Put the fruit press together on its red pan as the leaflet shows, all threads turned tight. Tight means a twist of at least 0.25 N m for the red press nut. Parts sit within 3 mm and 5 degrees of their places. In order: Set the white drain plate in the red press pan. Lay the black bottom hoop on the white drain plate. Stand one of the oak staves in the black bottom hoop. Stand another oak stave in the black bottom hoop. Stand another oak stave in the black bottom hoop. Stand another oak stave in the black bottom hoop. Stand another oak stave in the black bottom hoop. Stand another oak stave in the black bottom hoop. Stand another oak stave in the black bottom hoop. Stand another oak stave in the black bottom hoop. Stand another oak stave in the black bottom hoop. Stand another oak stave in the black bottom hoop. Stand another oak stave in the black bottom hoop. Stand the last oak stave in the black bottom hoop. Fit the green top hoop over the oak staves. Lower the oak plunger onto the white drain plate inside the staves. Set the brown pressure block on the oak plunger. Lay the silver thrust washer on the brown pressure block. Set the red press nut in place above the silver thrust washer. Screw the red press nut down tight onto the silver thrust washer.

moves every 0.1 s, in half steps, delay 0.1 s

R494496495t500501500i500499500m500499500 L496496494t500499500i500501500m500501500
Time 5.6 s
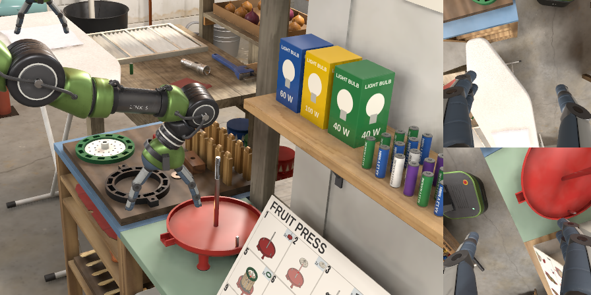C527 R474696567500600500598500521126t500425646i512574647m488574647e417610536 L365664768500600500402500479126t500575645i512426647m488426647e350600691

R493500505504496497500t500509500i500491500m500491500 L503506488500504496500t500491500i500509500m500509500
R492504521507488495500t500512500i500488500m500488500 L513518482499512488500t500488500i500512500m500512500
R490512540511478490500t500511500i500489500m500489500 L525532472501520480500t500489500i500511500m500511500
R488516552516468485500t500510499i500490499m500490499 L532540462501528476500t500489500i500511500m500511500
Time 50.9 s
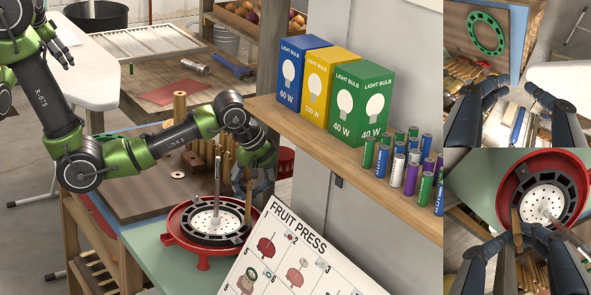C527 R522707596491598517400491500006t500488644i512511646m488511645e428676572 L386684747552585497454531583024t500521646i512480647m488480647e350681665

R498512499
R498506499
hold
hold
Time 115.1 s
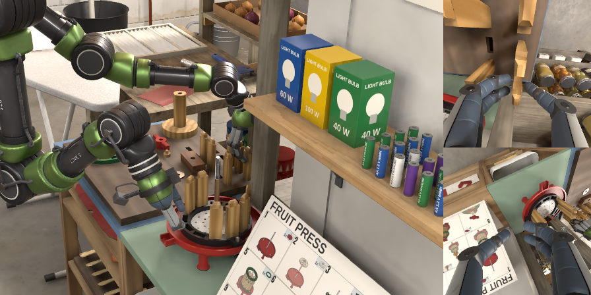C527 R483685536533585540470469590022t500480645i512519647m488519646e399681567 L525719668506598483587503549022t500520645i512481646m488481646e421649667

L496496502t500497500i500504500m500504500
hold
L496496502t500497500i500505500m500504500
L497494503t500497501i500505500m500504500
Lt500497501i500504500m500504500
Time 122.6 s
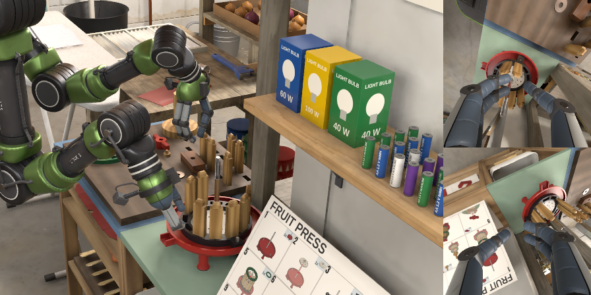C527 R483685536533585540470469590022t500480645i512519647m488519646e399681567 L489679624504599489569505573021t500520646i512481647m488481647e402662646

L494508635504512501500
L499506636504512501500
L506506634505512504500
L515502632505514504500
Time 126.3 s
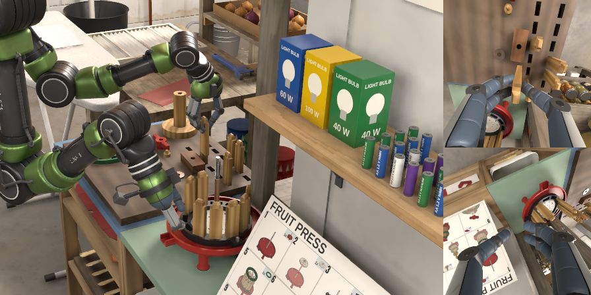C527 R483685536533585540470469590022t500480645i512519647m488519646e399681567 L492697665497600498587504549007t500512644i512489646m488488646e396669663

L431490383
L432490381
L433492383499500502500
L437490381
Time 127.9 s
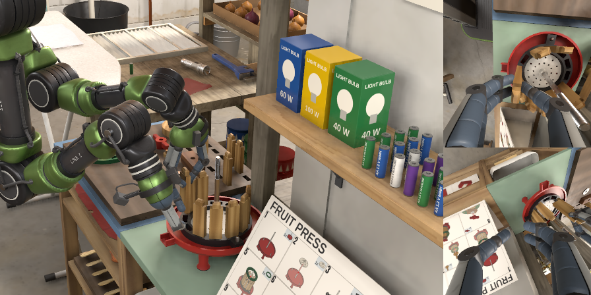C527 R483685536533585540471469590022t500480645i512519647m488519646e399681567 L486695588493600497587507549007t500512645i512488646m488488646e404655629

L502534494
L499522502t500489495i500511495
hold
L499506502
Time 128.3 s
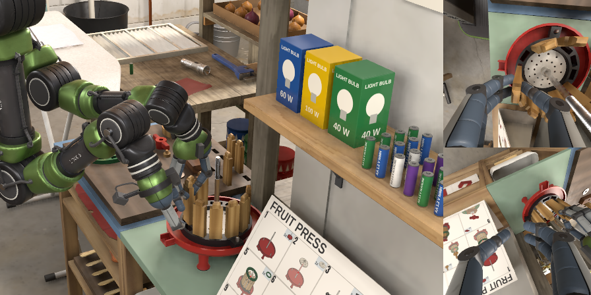C527 R483684536533585540470469590022t500480645i512519647m488519646e399681567 L487700587494600497587507549007t500512645i512488646m488488646e404655629

hold
L497500500
Lt500487495m500511496
hold
hold
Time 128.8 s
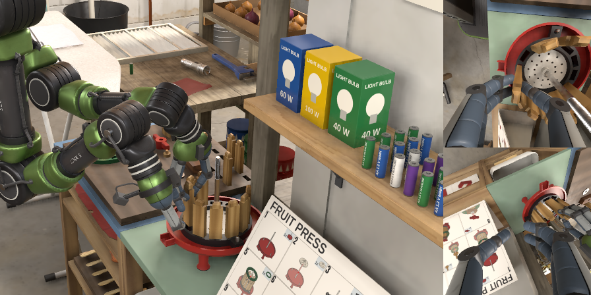C527 R483685536533585540470469590022t500480645i512519647m488519646e399681567 L487701587494600496587507549007t500512645i512488646m488488646e404655629

hold
hold
Lt500489495m500510496
hold
Li500510496m500509496
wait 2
L497506503m500510496
L497516503501498498500
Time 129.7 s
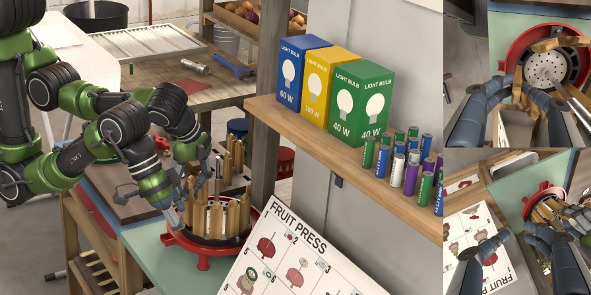C527 R483685536533585540470469590022t500480645i512519647m488519646e399681567 L487701587494600496587507549007t500512645i512488646m488488646e404655629

L497522503t500488495i500511496
L496524502
L496524502
L497524500498500499500t500489495i500511495
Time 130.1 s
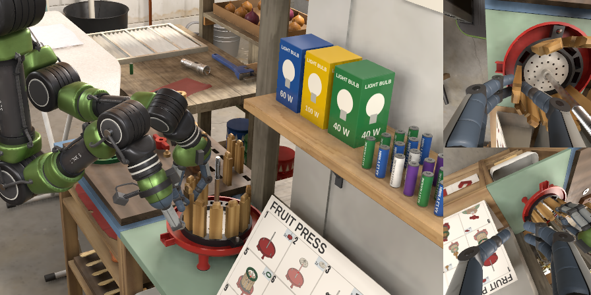C527 R483685536533585540470469590022t500480645i512519647m488519646e399681567 L487705587495600497587506550007t500512645i512488646m488488646e404655629

L497518500
L497512500
hold
hold
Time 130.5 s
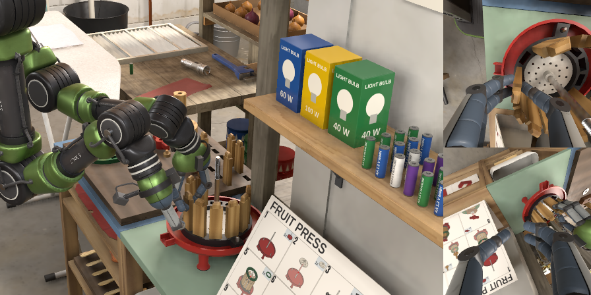C527 R483685536533585540470469590022t500480645i512519647m488519646e399681567 L487708587495600496587506550007t500512645i512489646m488488646e403656630

hold
Lt500490496i500509497m500508497
L499496502t500497499i500503499m500503499
Lt500501500i500499500m500499500
L499490502t500502500i500498500m500498500
L497466500t500503500i500497500m500497500
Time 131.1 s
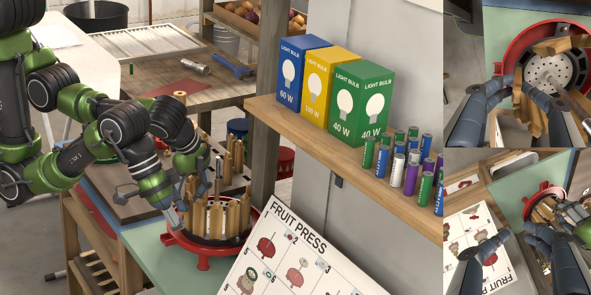C527 R483685536533585540470469590022t500480645i512519647m488519646e399681567 L487708587495600496587506550010t500514645i512487647m488487646e403656630

L496436502t500504500i500496500m500496500
L493406512i500496500
L488396527t500503500m500497500
L476418563i500498500
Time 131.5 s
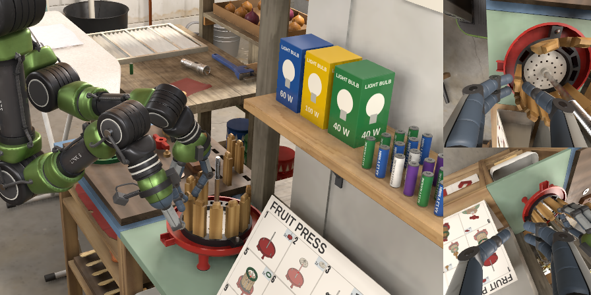C527 R483685536533585540470469590022t500480645i512519647m488519646e399681567 L487697588495600496587506550018t500518645i512483646m488483646e404655630

L467450597t500502500i500498500
L462480624m500499500
L466492635503500500500
L476496639
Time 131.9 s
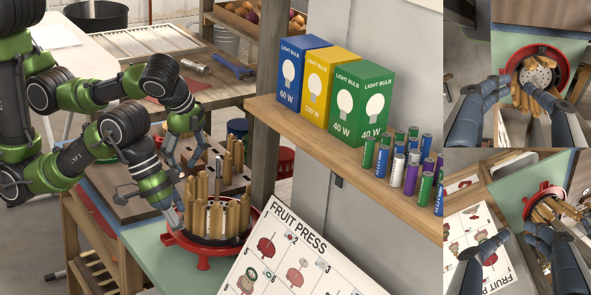C527 R483685536533585541470469590022t500480645i512519647m488519646e399681567 L482688604495600496587506550021t500520645i512481647m488482646e398663639

L490494637
L502490636
L509488637
L516486638
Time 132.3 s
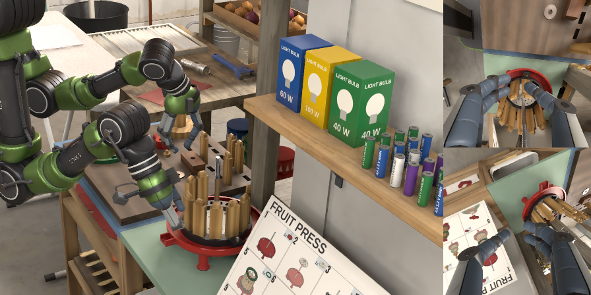C527 R483684536533585540470469590022t500480645i512519647m488519646e399681567 L481687627496600497587505550022t500520645i512481647m488481646e395668650

L522484637501500498500
L524484637
L526484635
L527484634
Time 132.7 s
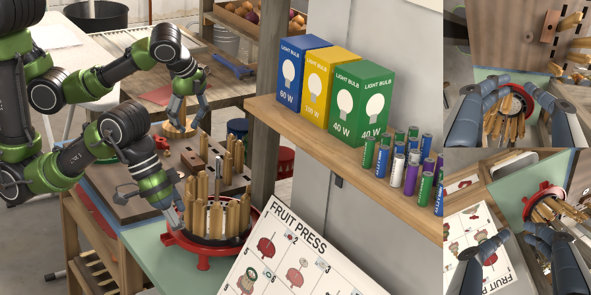C527 R483684536533585540470469590022t500480645i512519647m488519646e399681567 L485685651496600497587505550022t500520645i512481647m488481646e397668659

L530482634501502498500
L530486634
L530496631
L527526618501500498500
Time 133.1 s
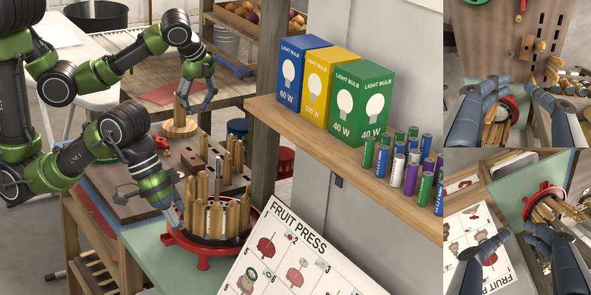C527 R483685536533585540470469590022t500480645i512519647m488519646e399681567 L490683674496600497587505549022t500520645i512481647m488481646e401666667

L522560599
L512598564
L504618532
L498618509
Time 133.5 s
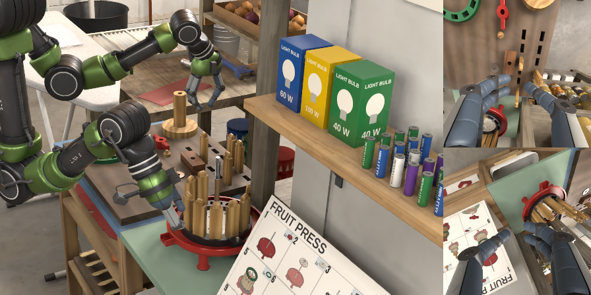C527 R483684536533585540470469590022t500480645i512519647m488519646e399681567 L494694689496600498587505549022t500520645i512481647m488481646e400667672

L497604500
L496588499
L497572500
L497556500
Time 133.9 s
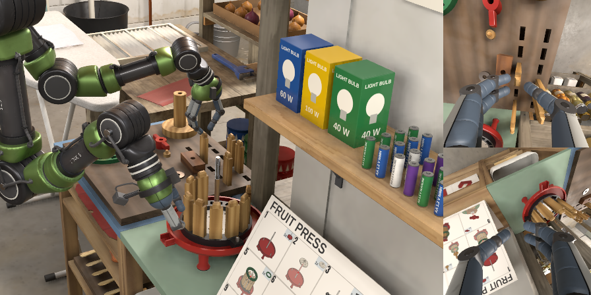C527 R483684536533585540470469590022t500480645i512519647m488519646e399681567 L494711690496600498587504549022t500520645i512481647m488481646e396669672

L497540500501500498500
L497524500
L497512500
hold
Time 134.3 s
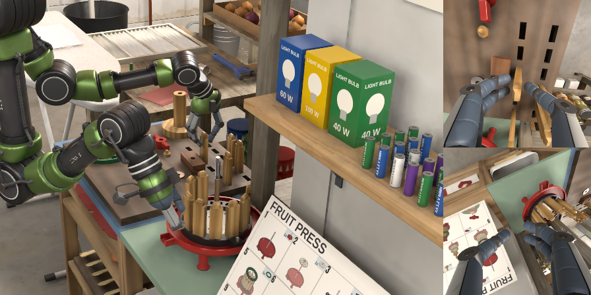C527 R483684536533585540470469590022t500480645i512519647m488519646e399681567 L494719690497600498587504549022t500520645i512481647m488481646e395669672

L497502500
hold
hold
hold
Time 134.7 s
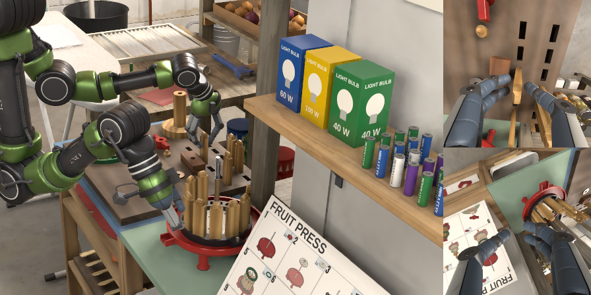C527 R483684536533585540470469590022t500480645i512519647m488519646e399681567 L494719690497600498587504549022t500520645i512481647m488481646e395669672

L499496502t500497500i500504500m500503500
Lt500496500i500505500m500504500
L499494502i500505500m500504500
L497494500t500496500i500505500m500504500
Lt500496500m500504500
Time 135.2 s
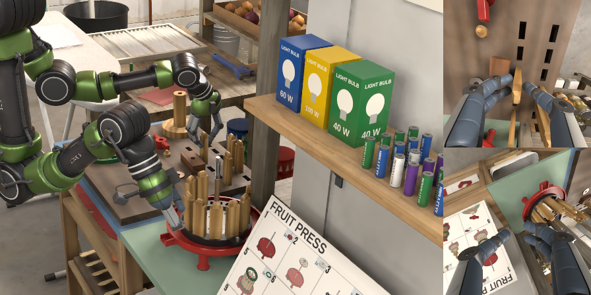C527 R483684536533585540470469590022t500480645i512519647m488519646e399681567 L494719690497600498587504549014t500516645i512486647m488485646e395669672

L497492500t500501500i500501500m500501500
L497474500t500493497i500506497m500506498
L497450497t500484493i500513495m500512495
L497422485500506500500t500478489i500517492m500517492
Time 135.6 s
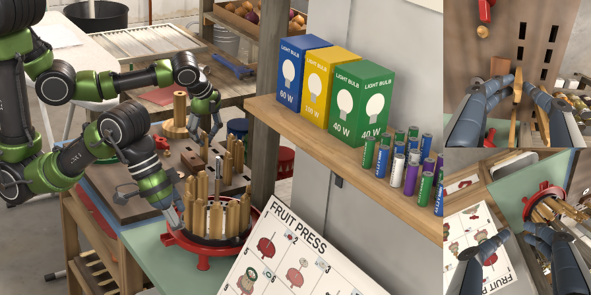C527 R483684536533585540470469590022t500480645i512519647m488519646e399681567 L494716690497600499587504549009t500514644i512488646m488488646e395669672

L495408465500510500500i500517492
L492406434499514502500
L488414407499512502500t500482491
L485424389499512502500
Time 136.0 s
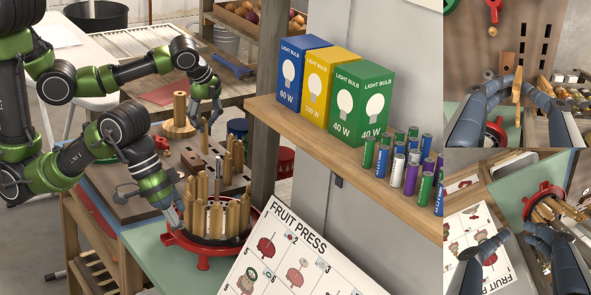C527 R483684536533585540470469590022t500480645i512519647m488519646e399681567 L494702683497600499590504544006t500512644i512489646m488488646e397669669

L484428381499512502500
L486432379499514502500
L486430379499514502500
L484432381499514502500
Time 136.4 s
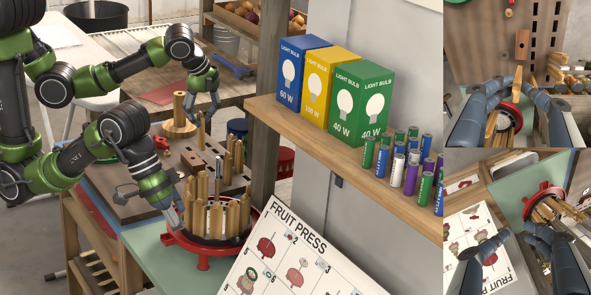C527 R483685536533585540470469590022t500480645i512519647m488519646e399681567 L492690662496600499593504537006t500512644i512489646m488488646e399667662

L484430381499512502500
L484432381499512502500
L486430379500512500500
L484432378499514502500
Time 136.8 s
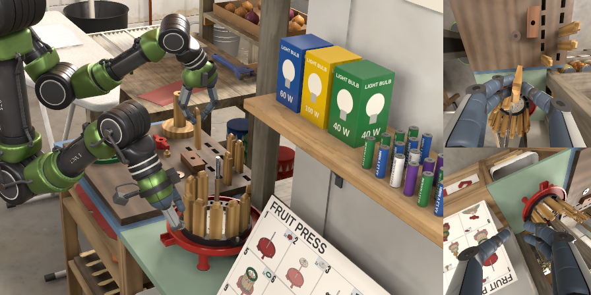C527 R483685536533585540470469590022t500480645i512519647m488519646e399681567 L489678642495600499595505530006t500512644i512489646m488488646e403664653

L484430378499514502500
L486430379499514502500
L486432379499514502500
L484436378499514502500
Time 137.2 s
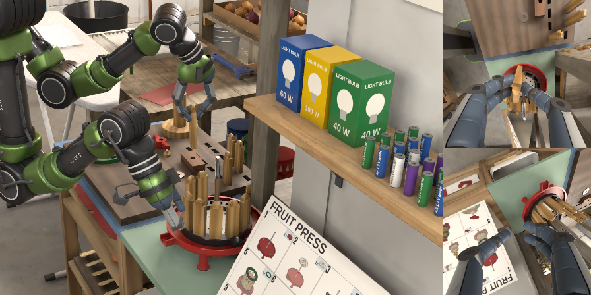C527 R483685536533585540470469590022t500480645i512519647m488519646e399681567 L487666621494600499597506522006t500512644i512489646m488488646e407658642

L483450379499516502500
L486496395500518500500
L488550417499518502500
L491600451499518502500
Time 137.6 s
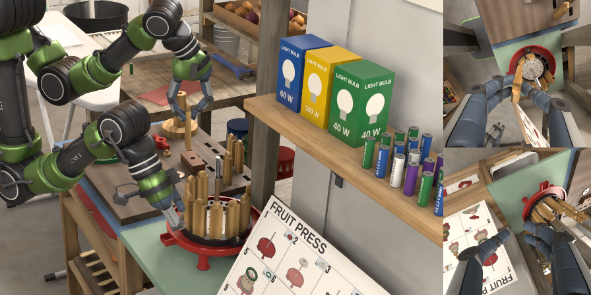C527 R483685536533585540470469590022t500480645i512519647m488519646e399681567 L485661601494600500599506512006t500512644i512489646m488488646e408653633

L495626478499516502500
L495636496500514500500
L497634500500512500500
L496618502498510499500
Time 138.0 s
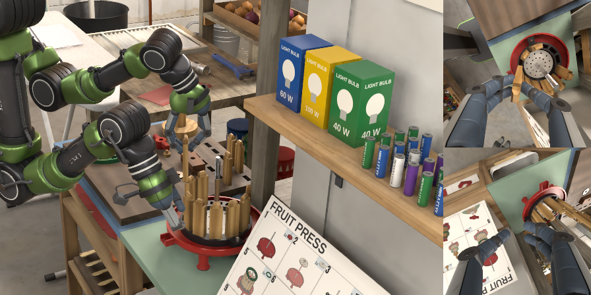C527 R483684536533585540470469590022t500480645i512519647m488519646e399681567 L485682596492600501600508503006t500512644i512489646m488488646e402660636

L497598500498508499500
L496570502
L499546502
L497526503
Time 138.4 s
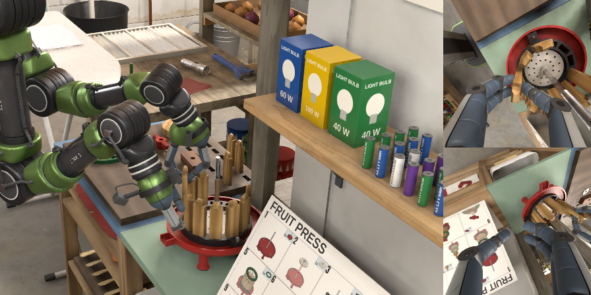C527 R483685536533585540470469590022t500480645i512519647m488519646e399681567 L484698596492600501600508499006t500512644i512489646m488488646e398663638

L499514502
hold
hold
hold
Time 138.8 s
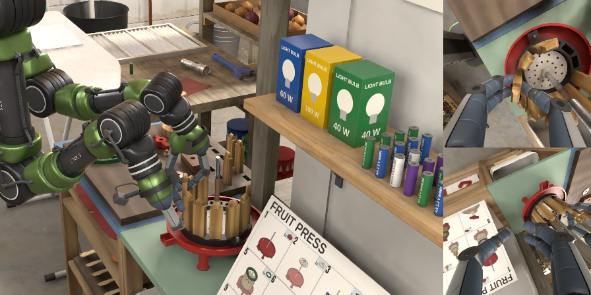C527 R483685536533585540470469590022t500480645i512519647m488519646e399681567 L485701596493600501600507499006t500512644i512489646m488488646e398663639

hold
Lt500482492i500518492m500517492
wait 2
L497504500499498502500
L497510500499496502500t500483492i500516493m500516493
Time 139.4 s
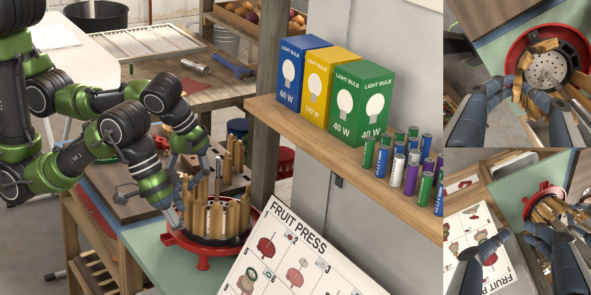C527 R483685536533585540470469590022t500480645i512519647m488519646e399681567 L485701596493600501600507499006t500512644i512489646m488489646e398663639

L497516503
L497520503
L497524503
L497524500
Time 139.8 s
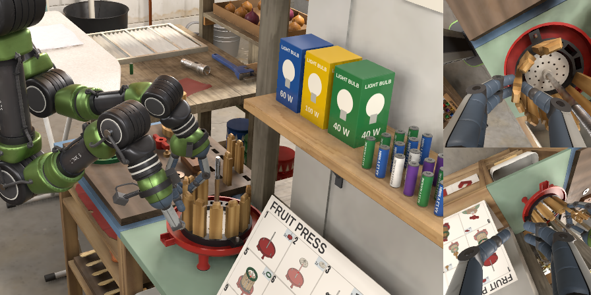C527 R483685536533585540470469590022t500480645i512519647m488519646e399681567 L485704597492600500600508501006t500512644i512489646m488489646e398663639

L497520500
L497512500
hold
L497500500
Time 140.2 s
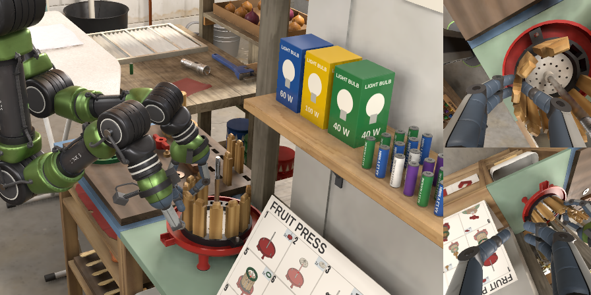C527 R483685536533585540470469590022t500480645i512519647m488519646e399681567 L485707596492600500600508500006t500512644i512489646m488489646e397664639

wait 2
Lt500492497i500508497m500508497
L497496500t500501500i500501500m500501500
Lt500501500i500499500m500499500
L497490500t500502500i500497500m500497500
L496466502t500503500i500496500m500496500
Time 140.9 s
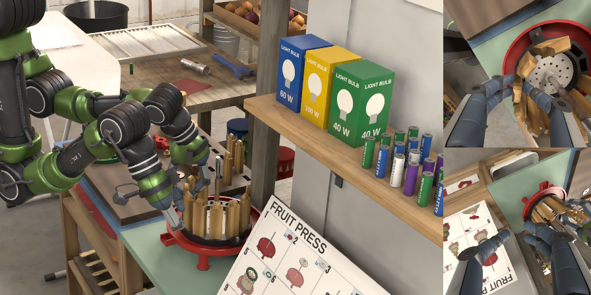C527 R483685536533585540470469590022t500480645i512519647m488519646e399681567 L485707596492600500600508501011t500515644i512487646m488487646e397664639

L498438506500498500500
L501418524497494500500i500496500m500497500
L503412549497490500500t500502500m500497500
L508428584496488499500t500502501i500497500
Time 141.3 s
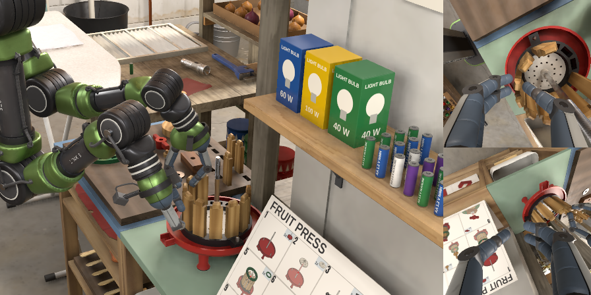C527 R483685536533585540470469590022t500480645i512519647m488519646e399681567 L485696599492600499600508503017t500517644i512483646m488483646e399663640

L512446611497486497500t500502501
L514464628497486497500t500502501
L517468633497486497500
L521472634497484497500
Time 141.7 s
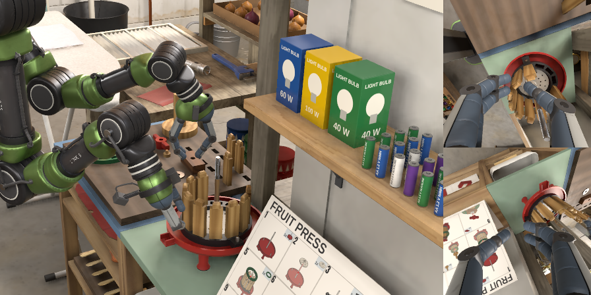C527 R483684536533585540470469590022t500480645i512519647m488519646e399681567 L488688619494600496599507511021t500520645i512481646m488482646e399665648

L531470632495484496500
L541472630495484496500
L549472626495484496500
L557474622495484496500
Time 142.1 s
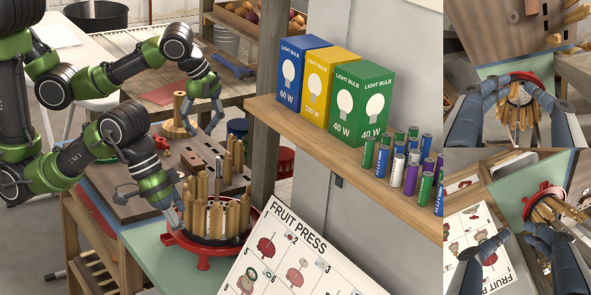C527 R483684536533585540470469590022t500480645i512519647m488519646e399681567 L495683641496600492598505520021t500520646i512481646m488482646e403664656

L564474618495484496500
L572476614497484497500
L576478612497484497500
L579490609495482496500
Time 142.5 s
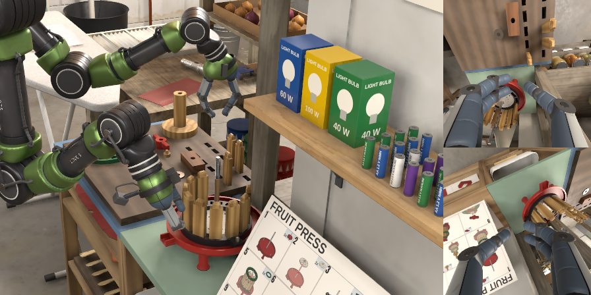C527 R483684536533585540470469590022t500480645i512519647m488519646e399681567 L507679661498599489595505529021t500520646i512481646m488482646e412658664

L574510605494482495500
L558548584494480495500
L540586559494480495500
L519618531495482496500
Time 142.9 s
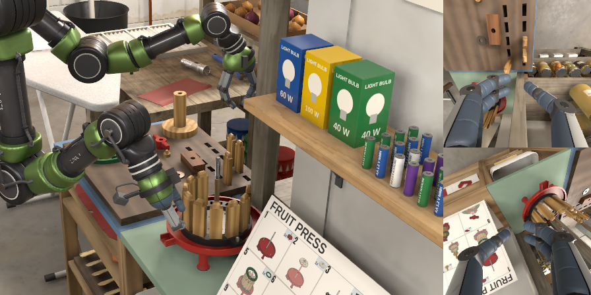C527 R483685536533585540470469590022t500480645i512519647m488519646e399681567 L518685676501599485592505540022t500520646i512481646m488482646e418652671

L505628512497484495500
L497622503497486495500
L496606499498490496500
L496586499498494496500
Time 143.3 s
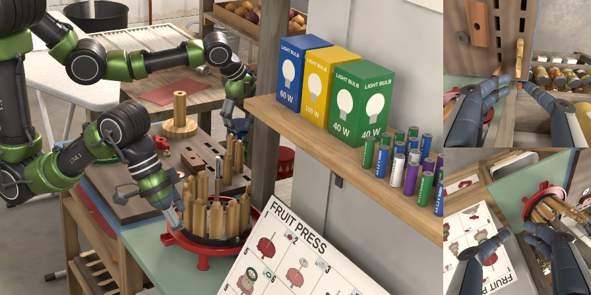C527 R483684536533585540470469590022t500480645i512519647m488519646e399681567 L520706678505598483588504547022t500520646i512481646m488482646e415655672

L496574499
L497556500
L497540500
L497522500
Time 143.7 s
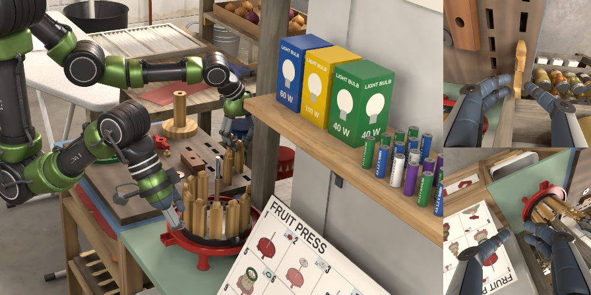C527 R483685536533585540470469590022t500480645i512519647m488519646e399681567 L520717678506598483587503548022t500520646i512481646m488482646e415655672

L497514500
hold
hold
hold
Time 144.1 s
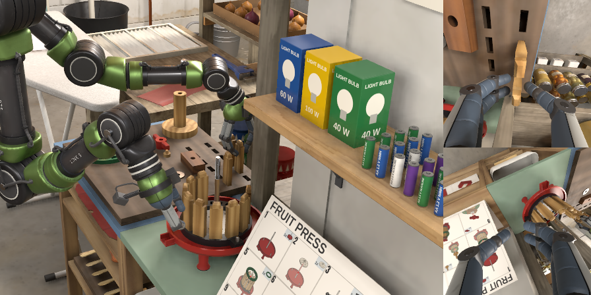C527 R483685536533585540470469590022t500480645i512519647m488519646e399681567 L520719678506598483587503548022t500520646i512481646m488482646e415655672

L497496500t500496500i500504500m500503500
Lt500495500m500504500
L497494500t500495500i500504500
Lt500495500i500504500m500504500
L496494502i500504500m500504500
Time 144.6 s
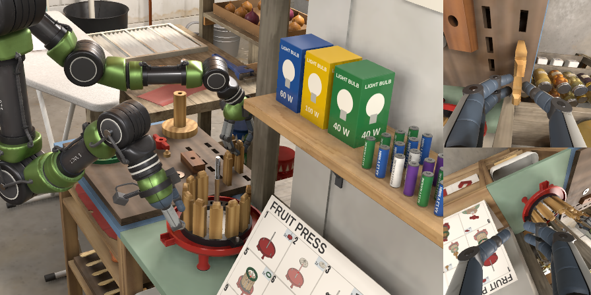C527 R483685536533585540470469590022t500480645i512519647m488519646e399681567 L520719678506598483587503548012t500514646i512486646m488486646e415655671

L496492502t500493498i500505499m500504499
L496472502t500486493i500510496m500509496
L497448500t500483491i500513494m500512495
L499418502t500487493i500511495m500510496
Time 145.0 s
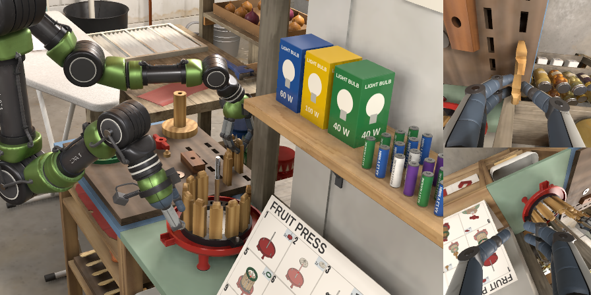C527 R483685536533585540470469590022t500480645i512519647m488519646e399681567 L519715678506598483587503548007t500511644i512487646m488487646e414656672

L497396497499500502500t500487494i500512495m500511496
L488380490t500486494m500512495
L472376477t500484493i500514495m500514495
L449390458i500514494
